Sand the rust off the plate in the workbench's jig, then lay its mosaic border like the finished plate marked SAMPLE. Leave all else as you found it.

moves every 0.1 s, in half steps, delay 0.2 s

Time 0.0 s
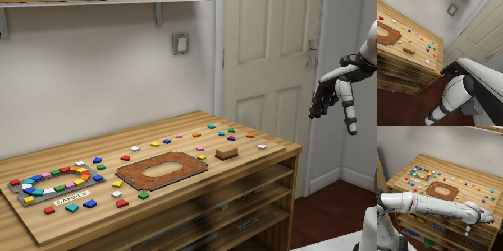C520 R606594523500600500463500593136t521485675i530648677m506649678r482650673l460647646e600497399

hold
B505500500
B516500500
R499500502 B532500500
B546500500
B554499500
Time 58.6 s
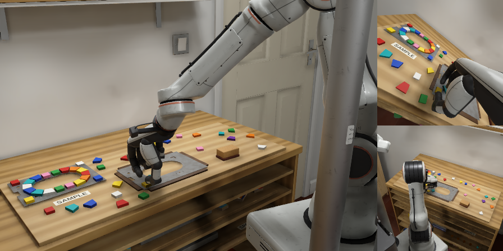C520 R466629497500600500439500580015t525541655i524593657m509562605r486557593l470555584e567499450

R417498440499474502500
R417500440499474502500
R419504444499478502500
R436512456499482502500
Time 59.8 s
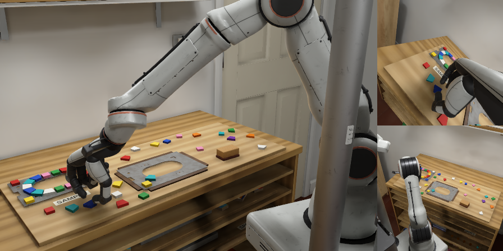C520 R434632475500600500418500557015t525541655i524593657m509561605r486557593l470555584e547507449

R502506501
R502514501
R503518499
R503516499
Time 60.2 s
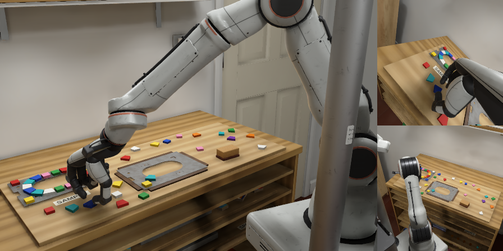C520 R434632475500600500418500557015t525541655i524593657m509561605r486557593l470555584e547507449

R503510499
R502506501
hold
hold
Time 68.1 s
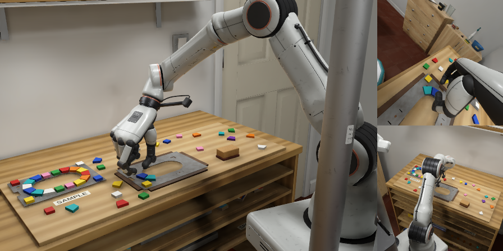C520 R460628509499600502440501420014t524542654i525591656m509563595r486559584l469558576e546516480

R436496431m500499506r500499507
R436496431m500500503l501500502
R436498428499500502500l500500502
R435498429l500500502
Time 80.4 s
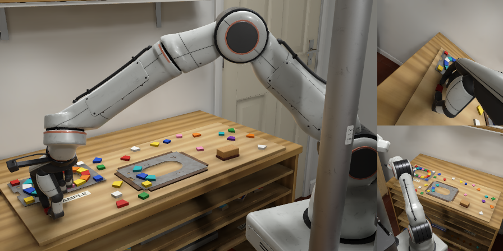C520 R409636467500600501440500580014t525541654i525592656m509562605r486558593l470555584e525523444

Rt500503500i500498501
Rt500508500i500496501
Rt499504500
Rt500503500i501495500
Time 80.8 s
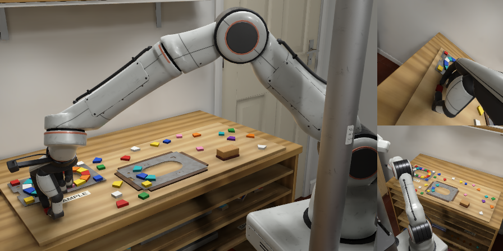C520 R409636467500600501440499580012t525543655i525591656m509562605r486558593l470555584e525523444

Rt500501500i501495500
Rt500502500i500495500
Rt500498500i500499500
Rt500501499i500497499m500500499r500500499l500500499
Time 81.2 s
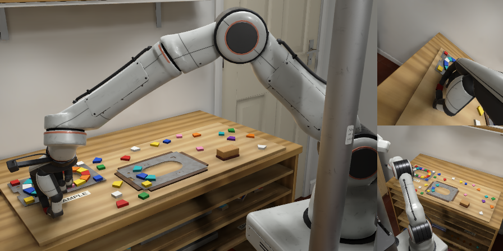C520 R409636467500600501440499580006t524547655i525587657m509562605r486558593l470555584e525523444

Rt501504497i501495497m500500495r500500496l500500496
Rt501506497i501493497l501501496
Rm500500495r500500496l501501496
Ri501494498m500500496r500500496l501501496
Rm500500496r500500496
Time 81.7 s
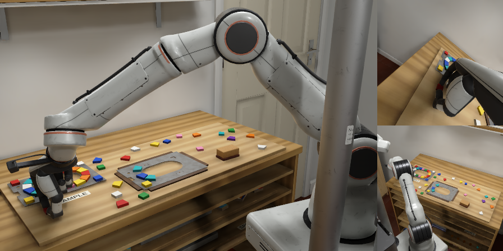C520 R409636467500600501440500580005t525548653i525586655m509562600r486557590l470556581e525523444

Rm500500496r500501496l500501497
Rt500505498m500500496r500501496l500501497
Rm500500496r499501496l500501497
R503492499m500501496r499501496l500501497
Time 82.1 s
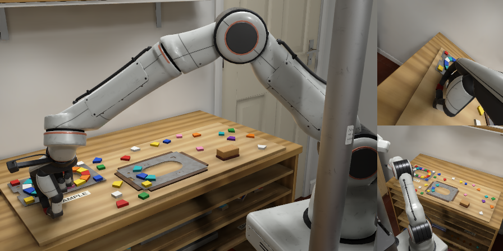C520 R409636467500600501439500580005t525548653i525586655m509562595r486558585l470557576e525523444

R504480500
R508462509t501506498i501493498m500502498r500502498l500501498
R518452524
R537460552
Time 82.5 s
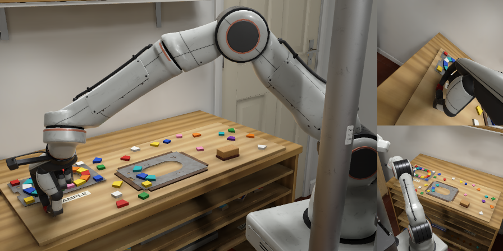C520 R409634467500600500440500580005t524548654i525586656m509563590r486559580l469559573e525522444

R555478576
R565490591
R565496591
R565498591500500500500
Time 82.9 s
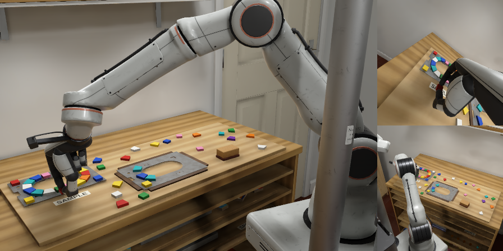C520 R418627480500600500439500580006t525547654i525585656m509564590r486560580l469559572e533516448

R566498594
R565498591
R563498590
R565498591
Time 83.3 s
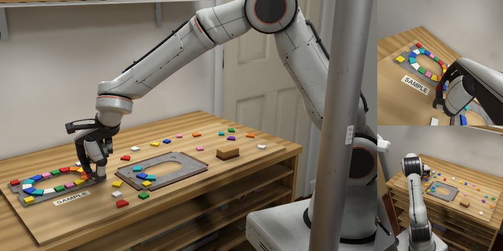C520 R432627500500600500439500579006t525547654i525585656m509564590r486560580l469559572e542510454

R561500586
R550508569
R535514548
R520516525
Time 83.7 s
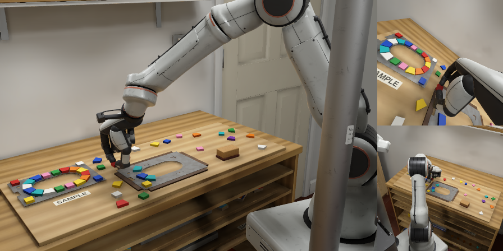C520 R445627519500600500439500579006t525547654i525585656m509564590r486560580l469559572e549507460

R510514511
hold
R503502499
R501498498502498501500
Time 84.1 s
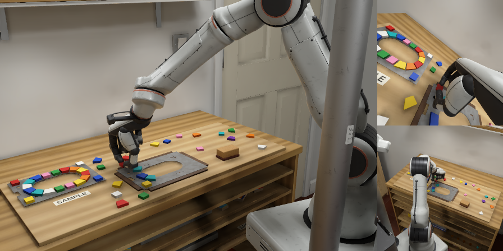C520 R449631524500600500439500579006t525547654i525585656m509564590r486560580l469559572e549508463

hold
hold
hold
R503502499
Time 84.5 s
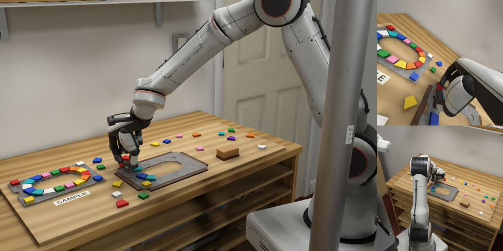C520 R449631524500600501439499579006t525547654i525585656m509564590r486560580l469559572e549508463

R503508499
R503512499
R503512499
R503510499
Rt500505499i501495498
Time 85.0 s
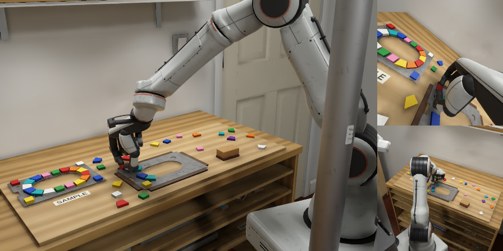C520 R449633524500600501439499579006t525547654i525585656m509564590r486560580l469559572e548508463

R502500501t500502499i500498499
Rt500499500i500501500
hold
Rt500498500i500502500
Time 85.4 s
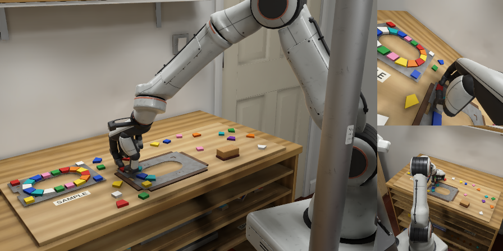C520 R449635524500600501439499579006t524547654i525585656m509564590r486560580l469559572e548509464

Rt500497500i499503500
Rt500494501i499505500m500499502r500499502l500499502
Rt500496500m500499508r500496504
Rm500497510r500498508l501497507
R501498498i500501500m500499510r500499506l501498505
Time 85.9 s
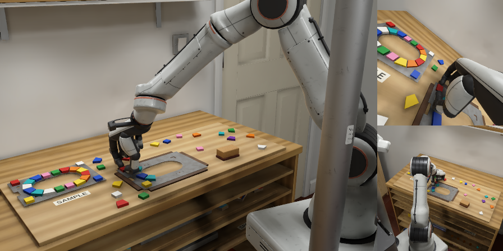C520 R449635524500600501439499579012t524543655i525589656m509564590r486560580l469559572e548509464

Rm499500507r500500504l502497505
Rm499501505r500500503l501498504
R503498499r500500503
Rr500500503l500500502
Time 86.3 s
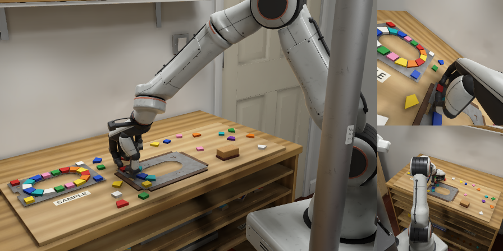C520 R449635524500600501439499579015t524541654i524592656m509561601r486557587l469556579e547509464

Rr500500503l500501502
R503496499r500500503
R503490499l500501502
R500480500500498500500
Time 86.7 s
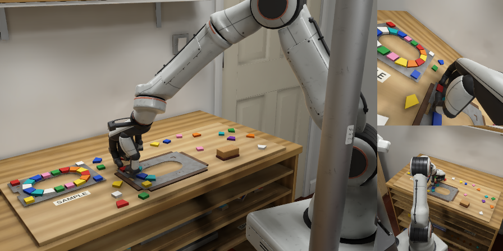C520 R449635524500600501439499579015t524541654i525592656m508562605r486557592l470555583e548509464

R492466507500492500500
R482458515500484500500
R475470520500478500500
R471488522500474500500
